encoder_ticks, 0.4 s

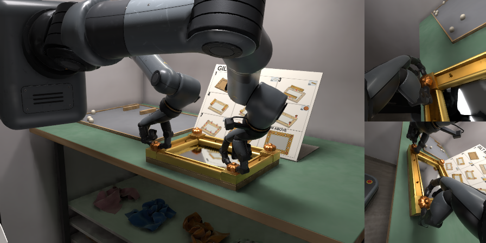R joints 65 88 -84 121 114 -35 -45, 475 -215 48, -1 1 -100, 28 96 1, 17, tips 17 23 108, 26 69 108, 6 45 63, -14 43 56. L joints 85 32 -93 111 105 -101 -143, 384 46 48, 0 1 -100, 51 -86 -1, 16, tips 17 -24 108, 26 -69 109, 6 -45 64, -14 -43 57. Torso joints 626. Base. Camera -112 -860 393, 53 81 -25, 84 -55 1
2785,3050,1089,3423,3346,1653,1531,17,17,23,108,26,69,108,6,45,63,-14,43,56,3021,2411,993,3316,3238,894,417,16,17,-24,108,26,-69,109,6,-45,64,-14,-43,57,626,0,0,2048

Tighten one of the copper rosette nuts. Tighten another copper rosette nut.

2786,3048,1088,3423,3345,1653,1532,25,17,17,108,26,74,108,6,44,64,-13,42,56,3021,2411,994,3317,3238,894,418,25,17,-17,108,26,-75,109,6,-44,67,-13,-41,60,626,0,0,2048
